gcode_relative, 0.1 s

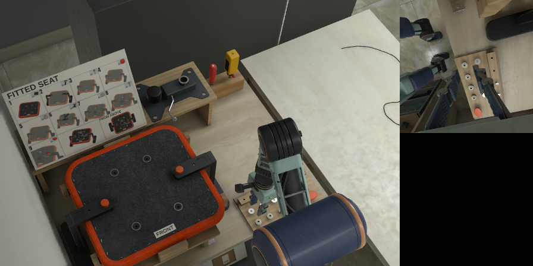R 322 -70 150, -1 0 -100, 100 0 -1, 35. Base. Camera -265 526 1865, 46 -27 -84, -47 -88 3

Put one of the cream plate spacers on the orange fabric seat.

G91 G1 X-2.8 Y-3.3 Z-18.9
